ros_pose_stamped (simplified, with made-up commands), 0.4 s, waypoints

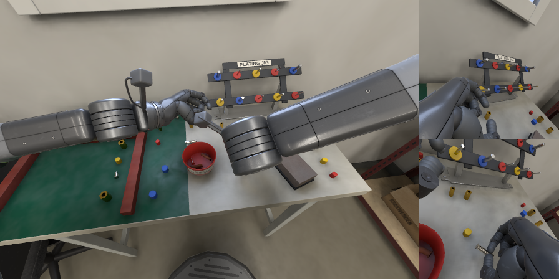R 408 -44 24, 1 11 -99, 86 -50 -5, 0, tips 18 36 106, 19 54 107, 6 44 66, -10 41 58, -22 40 53. L 481 48 126, 9 -87 -49, -100 -8 -5, 11, tips 17 -29 106, 18 -66 108, 6 -44 74, -10 -40 66, -21 -39 60. Base. Camera 161 12 406, 64 9 -76, 12 -99 -2
right_pose: {position: {x: 0.4076, y: -0.0443, z: 0.0241}, orientation: {x: -0.867, y: -0.496, z: -0.032, w: 0.044}}
right_gripper: {position: 0.0000}
right_thumb: {thumb_x: 0.0177, thumb_y: 0.0365, thumb_z: 0.1056}
right_index: {index_x: 0.0189, index_y: 0.0538, index_z: 0.1074}
right_middle: {middle_x: 0.0063, middle_y: 0.0436, middle_z: 0.0656}
right_ring: {ring_x: -0.0099, ring_y: 0.0406, ring_z: 0.0583}
right_little: {little_x: -0.0215, little_y: 0.0400, little_z: 0.0534}
left_pose: {position: {x: 0.4806, y: 0.0480, z: 0.1257}, orientation: {x: 0.626, y: -0.593, z: 0.386, w: 0.329}}
left_gripper: {position: 0.0111}
left_thumb: {thumb_x: 0.0174, thumb_y: -0.0287, thumb_z: 0.1063}
left_index: {index_x: 0.0177, index_y: -0.0656, index_z: 0.1081}
left_middle: {middle_x: 0.0062, middle_y: -0.0439, middle_z: 0.0742}
left_ring: {ring_x: -0.0101, ring_y: -0.0398, ring_z: 0.0661}
left_little: {little_x: -0.0215, little_y: -0.0388, little_z: 0.0595}
base: {forward: 0.0000, left: 0.0000, turn_left: 0.000}

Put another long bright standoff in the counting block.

right_pose: {position: {x: 0.4625, y: 0.0024, z: 0.0841}, orientation: {x: -0.710, y: -0.659, z: -0.103, w: 0.224}}
right_thumb: {thumb_x: 0.0186, thumb_y: 0.0410, thumb_z: 0.1035}
right_index: {index_x: 0.0197, index_y: 0.0497, index_z: 0.1051}
right_middle: {middle_x: 0.0063, middle_y: 0.0435, middle_z: 0.0646}
right_ring: {ring_x: -0.0100, ring_y: 0.0414, ring_z: 0.0567}
right_little: {little_x: -0.0216, little_y: 0.0412, little_z: 0.0511}
left_pose: {position: {x: 0.4808, y: 0.0475, z: 0.1254}, orientation: {x: 0.626, y: -0.593, z: 0.386, w: 0.329}}
left_gripper: {position: 0.0110}
left_thumb: {thumb_x: 0.0174, thumb_y: -0.0285, thumb_z: 0.1063}
left_index: {index_x: 0.0177, index_y: -0.0657, index_z: 0.1080}
left_middle: {middle_x: 0.0062, middle_y: -0.0439, middle_z: 0.0743}
left_ring: {ring_x: -0.0102, ring_y: -0.0399, ring_z: 0.0662}
left_little: {little_x: -0.0212, little_y: -0.0388, little_z: 0.0594}
base: {forward: -0.0002, left: 0.0008, turn_left: 0.000}
